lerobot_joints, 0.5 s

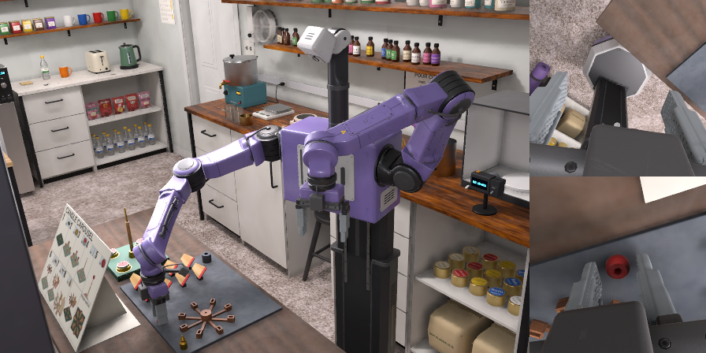R joints 77 38 84 66 -69 -86 77, 602 -273 35, 0 0 -100, -39 -92 0, 37. L joints 166 28 29 113 -9 -84 77, 424 183 358, 0 0 -100, 25 -97 0, 94. Torso joints 831. Base. Camera 1396 832 987, -71 -60 -38, -62 78 -7
{"right_j1.pos": 76.5, "right_j2.pos": 37.9, "right_j3.pos": 83.8, "right_j4.pos": 65.5, "right_j5.pos": -68.6, "right_j6.pos": -86.3, "right_j7.pos": 76.8, "right_grip.pos": 39, "left_j1.pos": 165.7, "left_j2.pos": 28.3, "left_j3.pos": 29.3, "left_j4.pos": 113.5, "left_j5.pos": -9.3, "left_j6.pos": -83.9, "left_j7.pos": 76.8, "left_grip.pos": 100, "t1.pos": 831.1, "forward.pos": 0.0, "left.pos": 0.0, "turn_left.pos": 0.0}

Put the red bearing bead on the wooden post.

{"right_j1.pos": 75.6, "right_j2.pos": 37.2, "right_j3.pos": 83.5, "right_j4.pos": 64.3, "right_j5.pos": -69.3, "right_j6.pos": -84.7, "right_j7.pos": 75.9, "right_grip.pos": 39, "left_j1.pos": 165.6, "left_j2.pos": 28.3, "left_j3.pos": 29.3, "left_j4.pos": 113.4, "left_j5.pos": -9.2, "left_j6.pos": -83.9, "left_j7.pos": 76.8, "left_grip.pos": 100, "t1.pos": 831.1, "forward.pos": 0.0, "left.pos": 0.0, "turn_left.pos": 0.0}
